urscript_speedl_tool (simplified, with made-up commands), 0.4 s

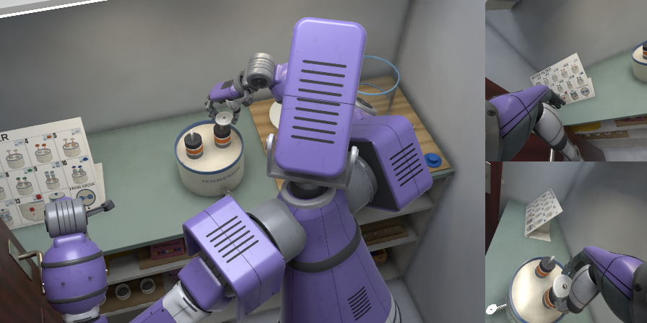R -84 1040 998, -1 100 0, -92 -1 39, 43, tips 16 17 124, 24 75 126, 6 75 125, -10 41 58. L -409 995 605, 0 100 0, 61 0 -80, 96, tips 15 12 123, 21 -106 124, 4 -106 125, -13 -107 122. Base. Camera 1307, -2 78 63, 100 3 0

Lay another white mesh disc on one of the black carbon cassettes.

right: speedl(in_tool([0.101, 0.173, 0.039, 0.01, -0.01, -0.12]), a=5)
right: rq_move(179)
right: set_thumb([0.000, 0.000, 0.000])
right: set_index([0.000, 0.000, 0.000])
right: set_middle([0.000, 0.000, 0.000])
right: set_ring([0.000, 0.000, 0.000])
left: speedl(in_tool([0.000, 0.000, 0.000, 0.00, 0.00, 0.00]), a=5)
left: rq_move(0)
left: set_thumb([0.000, 0.000, 0.000])
left: set_index([0.000, 0.000, 0.000])
left: set_middle([0.000, 0.000, 0.000])
left: set_ring([0.000, 0.000, 0.000])
set_base([0.000, 0.000, 0.000])
